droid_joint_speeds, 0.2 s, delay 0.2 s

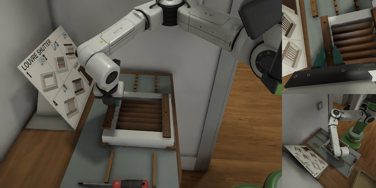R joints 52 100 -107 97 -103 95 140, 787 -153 104, -4 -51 -86, -100 8 -1, 27. Torso joints 363. Base. Camera 706 558 617, -3 -83 -56, -100 2 2

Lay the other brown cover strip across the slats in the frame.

[0.00, -0.01, -0.01, 0.00, -0.01, -0.01, 0.00, 1.00, 0.000, 0.000, 0.000, 0.00]
